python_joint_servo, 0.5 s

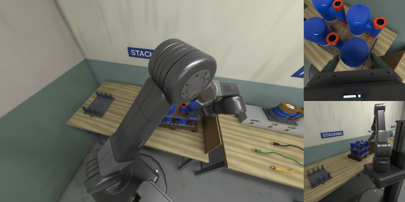R joints 116 45 68 36 72 76, -126 -540 226, 51 -24 -83, -43 -90 0, 99. Torso joints 443. Base. Head -53 49. Camera -125 -65 750, 40 -52 -76, -80 -60 0
arm.servo_j([2.030, 0.782, 1.187, 0.634, 1.251, 1.330])
arm.gripper.move(0.099)
torso.move(0.443)
base.move(0.000, 0.000, 0.000)
head.move(-0.925, 0.856)

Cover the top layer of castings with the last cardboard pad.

arm.servo_j([2.128, 0.701, 1.170, 0.644, 1.265, 1.472])
arm.gripper.move(0.059)
